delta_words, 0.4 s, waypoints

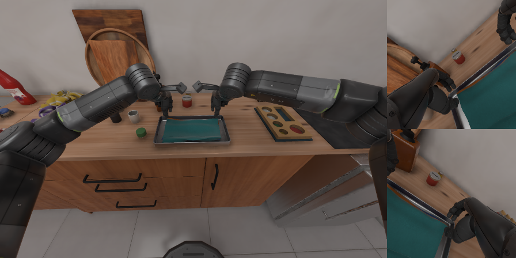R 97 332 466, 0 100 8, -2 -8 100, 23, tips 15 28 124, 24 66 125, 6 65 125, -10 40 66, -21 39 60. L -113 332 461, 0 100 8, -7 8 -99, 23, tips 15 -28 124, 24 -66 125, 6 -66 126, -10 -40 66, -21 -40 59. Base. Head 0 36. Camera 414, 0 68 73, 100 0 0

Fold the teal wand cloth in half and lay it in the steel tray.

R up 39 near 5 tipnear 2 open 1t500499500i500501500m500500500r500500500l500501500 L left 1 up 39 near 5 tipnear 2 open 1t500500500i500499500m500500500r500500500l500500500 B500500500 E501500
